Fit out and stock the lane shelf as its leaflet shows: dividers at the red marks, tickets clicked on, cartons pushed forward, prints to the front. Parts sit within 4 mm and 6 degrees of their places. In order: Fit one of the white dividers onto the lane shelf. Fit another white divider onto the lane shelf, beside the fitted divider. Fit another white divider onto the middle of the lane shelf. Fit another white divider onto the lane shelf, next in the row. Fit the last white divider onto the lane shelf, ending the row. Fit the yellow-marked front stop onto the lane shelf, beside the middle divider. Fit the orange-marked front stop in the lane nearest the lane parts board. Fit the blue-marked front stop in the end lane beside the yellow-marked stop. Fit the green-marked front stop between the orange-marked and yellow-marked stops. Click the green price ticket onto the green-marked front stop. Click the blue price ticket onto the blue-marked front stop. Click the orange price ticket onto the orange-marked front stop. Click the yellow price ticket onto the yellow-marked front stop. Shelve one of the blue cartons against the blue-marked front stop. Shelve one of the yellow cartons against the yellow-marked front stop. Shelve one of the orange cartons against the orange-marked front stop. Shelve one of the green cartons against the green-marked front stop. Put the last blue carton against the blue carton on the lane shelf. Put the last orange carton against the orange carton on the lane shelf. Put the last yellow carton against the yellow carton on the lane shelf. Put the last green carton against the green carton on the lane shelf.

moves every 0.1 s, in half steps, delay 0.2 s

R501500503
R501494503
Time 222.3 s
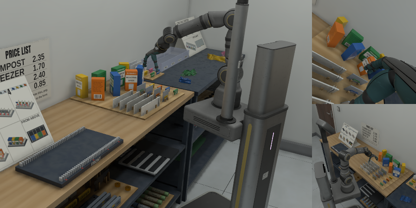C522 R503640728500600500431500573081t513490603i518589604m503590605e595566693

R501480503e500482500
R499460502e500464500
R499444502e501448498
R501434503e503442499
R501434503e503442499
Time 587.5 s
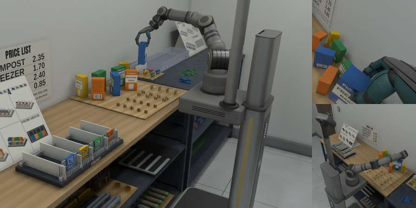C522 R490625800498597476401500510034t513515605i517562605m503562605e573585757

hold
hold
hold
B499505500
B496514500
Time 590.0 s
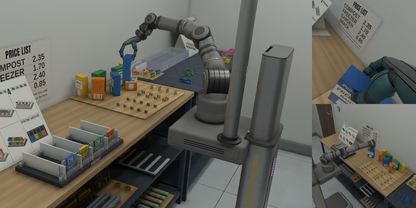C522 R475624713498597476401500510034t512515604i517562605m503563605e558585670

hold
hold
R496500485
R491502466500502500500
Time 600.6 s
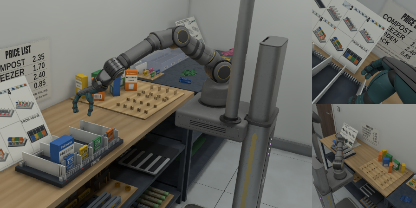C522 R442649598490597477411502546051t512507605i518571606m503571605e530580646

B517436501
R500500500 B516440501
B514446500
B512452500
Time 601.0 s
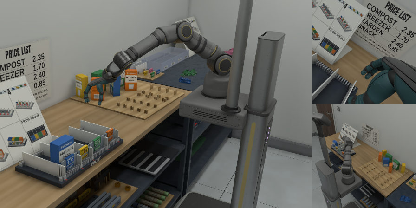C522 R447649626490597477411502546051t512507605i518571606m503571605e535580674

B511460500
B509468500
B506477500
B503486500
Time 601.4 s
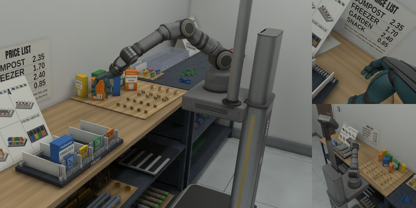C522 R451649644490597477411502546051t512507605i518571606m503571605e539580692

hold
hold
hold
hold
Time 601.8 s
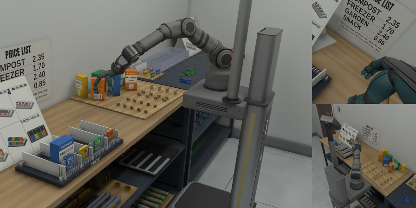C522 R452649647490597477411502546051t512507605i518571606m503571605e540580695

hold
R502498520500502500500
R503500543500506500500
R505500580500512500500
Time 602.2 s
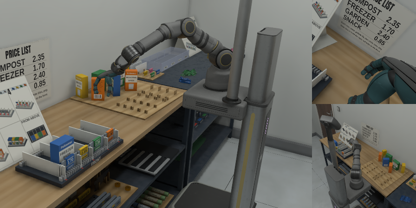C522 R452649647490597477411502546051t512507605i518571606m503571605e540580695

R507498616500516500500
R508500645500520500500
R510500663500524500500
R511502672500526500500
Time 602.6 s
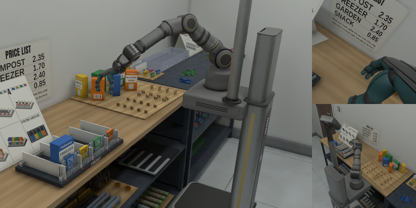C522 R452649662488597477415502552051t512507605i518571606m503571605e543574701

R511502677501526498500
R513502678501526498500
R512500679501526498500
R512500679503526499500
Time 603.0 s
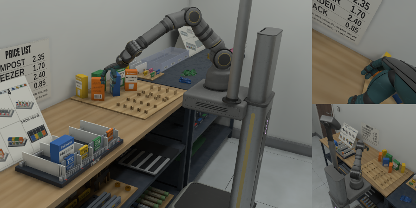C522 R454649688485597479423502563051t512507605i518571606m503571605e547567710

R512500679502526501500e517486551
R510502679502526501500e513490551
R511502677500526500500
R511502677501528498500
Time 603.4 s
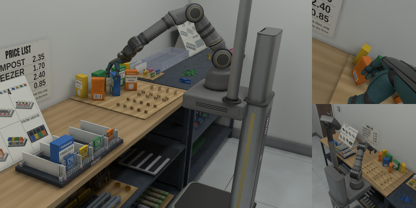C522 R456649716482597482432501574051t512507605i518571606m503571605e551564717

R511500677501528498500
R510500679502528501500
R510502679502526501500
R510502679502526501500
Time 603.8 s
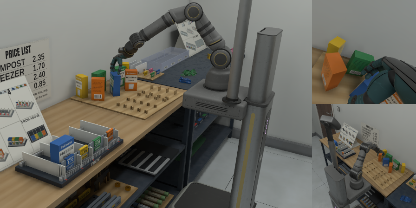C522 R457650743481597485444502583051t512507605i518571606m503571605e551565725

R510502679500526500500
R509500678500526500500
R510502679502526501500
R509502676502526501500e487550575
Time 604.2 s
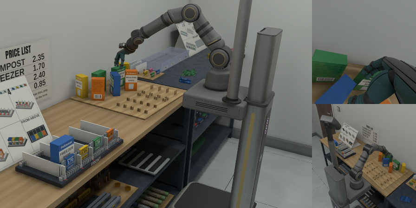C522 R459650771479597488456501590051t512507605i518571606m503571605e549569734

R510502674502526501500
R511500668502526501500
R511502653502522501500
R508502623502518501500
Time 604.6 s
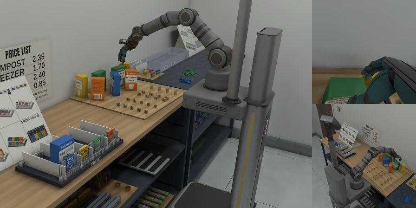C522 R460650798478597492469501595051t512507605i518571606m503571605e547577746

R507502590502514501500
R503500554
R502498527
hold
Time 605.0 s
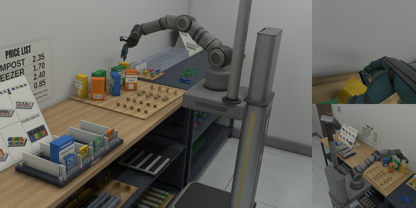C522 R461651814477597494477500597051t512507605i518571606m503571605e545586752

hold
hold
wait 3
R500500500
hold
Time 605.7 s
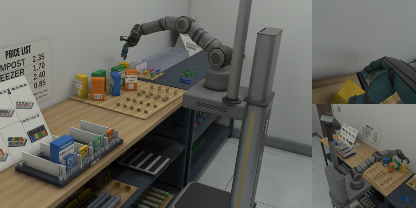C522 R461651816477597495477500597051t512507605i518571606m503571605e545586753

hold
R503514497
R505528493
R506542492
R505548493
R503548497
R503542499
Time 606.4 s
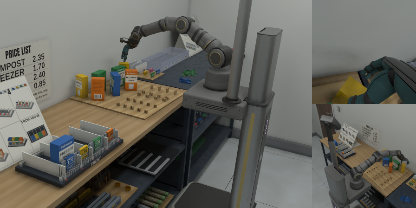C522 R462655815477597495477500597051t512507605i518571606m503571605e545587752

R502530501
hold
hold
hold
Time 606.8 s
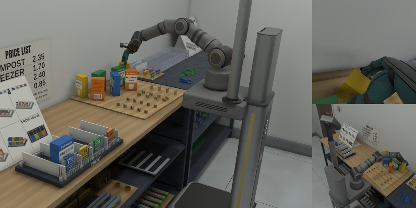C522 R462661814477597495477500597051t512507605i518571606m503571605e543589753

hold
Rt500503500i500499500m500497500
Rt500505500i500497500m500495500
Rm500495500
Rt500504500i500497500m500495500
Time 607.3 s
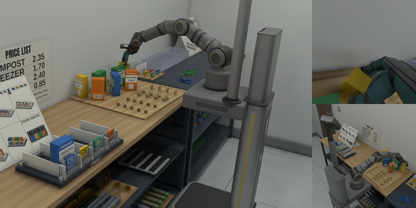C522 R462662814477597495477500597047t513509605i518570606m503568605e543589753

Rt500504500i500496500m500495500
Rt500504500i500495500m500495500
Rt500504500i500494500m500499500
Rt500499500i500494500m500501500
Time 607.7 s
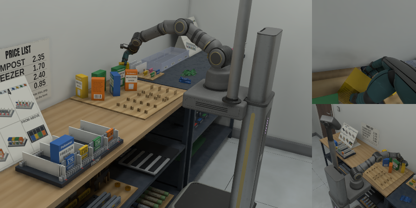C522 R462662814477597495477500597039t513513605i518566606m503563605e543589753

Rt500501500i500498500m500499500
Rt500508499i500495499m500496499
Rt501516497i500491498m500494499
Rt501520496i500488497m500494498
R500496500m500494498
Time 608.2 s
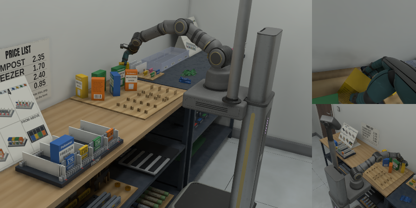C522 R462662814477597495477500597036t513514605i518562606m503563605e543589753

R500482500t502519496i499487497m500492498
R500462500i499488497
R502432501
R502406501
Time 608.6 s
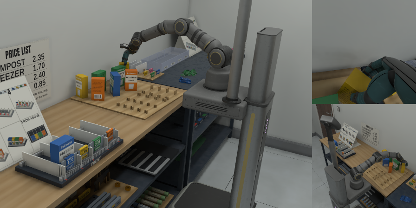C522 R462660814477597495477500597034t513515605i518561605m503562605e544588752

R502388501
R502378501497498501500
R509370495497492501500
R518370488498484499500
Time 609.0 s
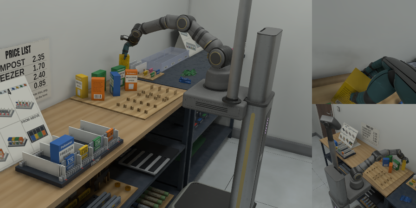C522 R462645814476597495477500597034t513514605i518561605m503561605e547583751

R532382477500470500500
R541398465500458500500e574432499
R549418458500452500500e585434500
R552430455500448500500
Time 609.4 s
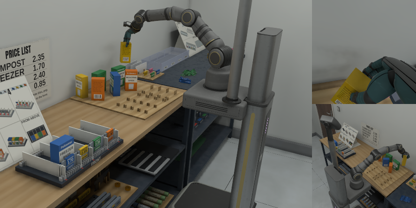C522 R465626811477597491465500594034t513514605i518561605m503561605e554574751

R553438453500446500500
R553442453500446500500
R553444453500446500500
R553446453500444500500
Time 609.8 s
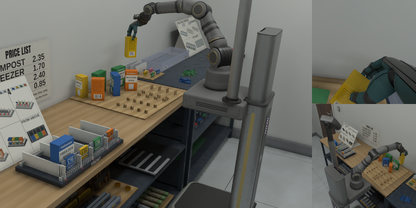C522 R474616804480597486441500581034t513514605i518561605m503561605e567565750

R554450451498444499500
R553452449498444499500
R552456446498446499500t500520496m501494499
R550460443497446501500
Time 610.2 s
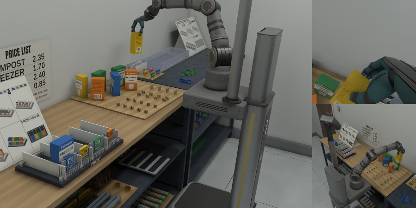C522 R482608796486597481420500560034t513514605i518561605m503561605e577561749

R549464441497446501500
R548468438497446501500
R548472434498444499500
R547476431500444500500e535494493
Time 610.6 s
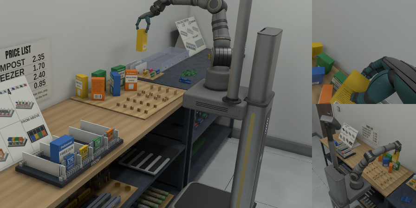C522 R490602787491597477406500535034t512515605i518561605m504562606e584559747

R546480428498444499500e535496493
R545484426498446499500e534496493
R547488422498446499500t503520496m500493498
R545492419498446499500
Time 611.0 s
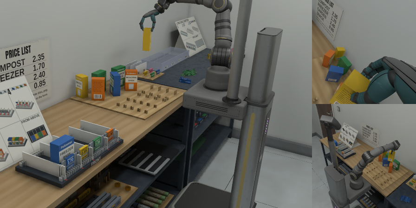C522 R497599776498597476400500507034t512515605i518561605m504562606e590558745

R544496417498446499500
R544498417498446499500
R543498416498446499500
R541498415498446499500
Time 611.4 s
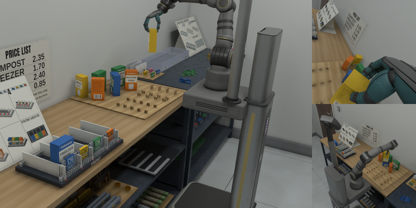C522 R504598763505597477402500478034t513515605i518561605m504562606e594557743

R538498416498446499500
R537500418498446499500
R534498421498446499500
R531498422498446499500
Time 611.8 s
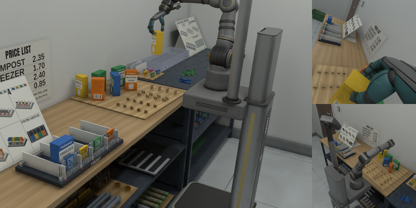C522 R510598750512597479413500451034t513515605i518561605m504562606e597557742

R527498422498446499500
R525498421498446499500
R524500423498446499500
R522500424498446499500
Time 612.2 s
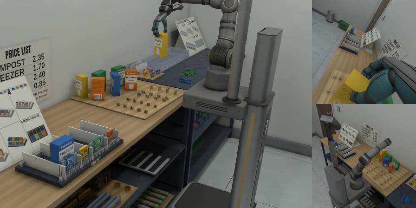C522 R515598738517597483430500428034t513515605i518561605m504562606e598558744

R520498428500446500500
R517498429500446500500
R515500430500446500500
R512504431498446499500e463500499
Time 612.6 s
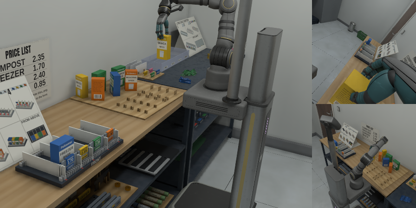C522 R518598726521597489454500411034t513515605i518561605m504562606e595558746

R511506435498446499500
R509510439498446499500
R505516443500446500500
R501522446500446500500
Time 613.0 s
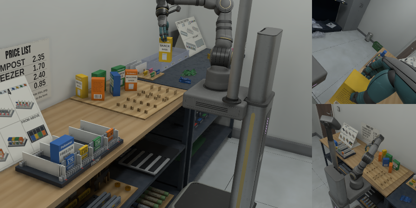C522 R520599716524597495481500402034t513515605i518561605m504562606e589558746

R497526451500448500500
R495532456499448502500
R490538463499448502500
R487544468499446502500
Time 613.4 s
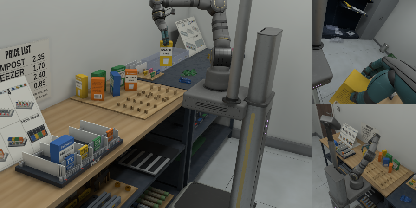C522 R520603708524597502510500400034t513515605i518561605m504562606e580559747

R481550472500446500500
R479556478500446500500
R475562483500446500500
R471568487500448500500
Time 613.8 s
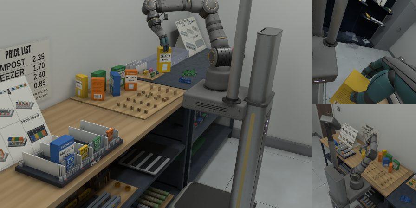C522 R518610704522597509538500408034t513515605i518561605m504562606e568564748

R469570491500448500500
R470570494499450502500
R478552495499462502500
hold
